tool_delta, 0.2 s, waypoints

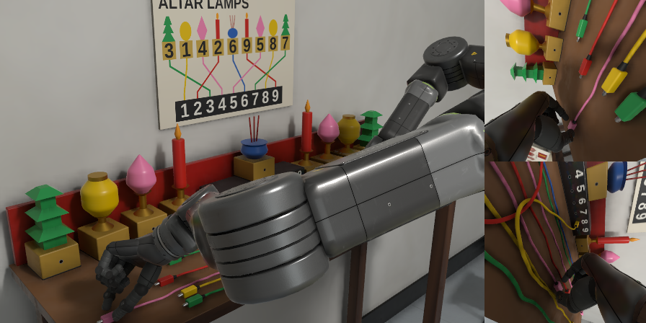R 299 448 1106, 49 76 42, -65 0 76, 8, tips 15 30 124, 15 64 125, 6 43 74, -10 40 66, -22 39 60. L -208 448 667, -48 77 -42, 66 0 -75, 9, tips 15 -30 124, 15 -64 125, 7 -44 74, -10 -41 66, -21 -39 59. Base. Camera 469, 0 30 95, 100 1 0

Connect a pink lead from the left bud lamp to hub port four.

R504500506500500500501t499501500i500499500m500500500r500500500l500500500 L505500506500500500499t500500500i500500500m500500500r500500500l501500500
